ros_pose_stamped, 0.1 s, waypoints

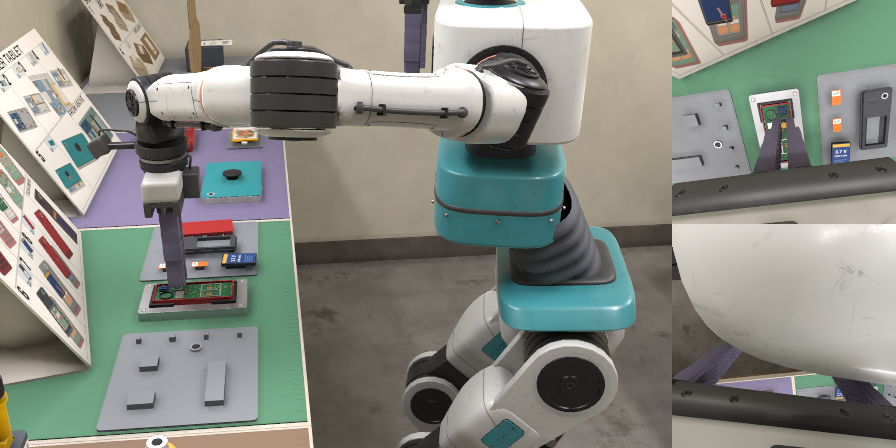R 185 -104 1059, 0 0 -100, 0 100 0, 128. L 488 270 845, -1 0 -100, 26 -97 0, 9. Base. Camera 88 1206 1371, 16 -90 -41, -99 -17 -1
right_pose: {position: {x: 0.1849, y: -0.1045, z: 1.0593}, orientation: {x: 0.000, y: 1.000, z: 0.000, w: 0.000}}
right_gripper: {position: 0.1280}
left_pose: {position: {x: 0.4878, y: 0.2698, z: 0.8448}, orientation: {x: -0.991, y: -0.131, z: 0.004, w: 0.001}}
left_gripper: {position: 0.0090}
base: {forward: 0.0000, left: 0.0000, turn_left: 0.000}

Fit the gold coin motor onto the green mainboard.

right_pose: {position: {x: 0.1848, y: -0.1045, z: 1.0594}, orientation: {x: 0.000, y: 1.000, z: 0.000, w: 0.000}}
left_pose: {position: {x: 0.4897, y: 0.2696, z: 0.8404}, orientation: {x: -0.992, y: -0.126, z: -0.001, w: -0.001}}
left_gripper: {position: 0.0083}
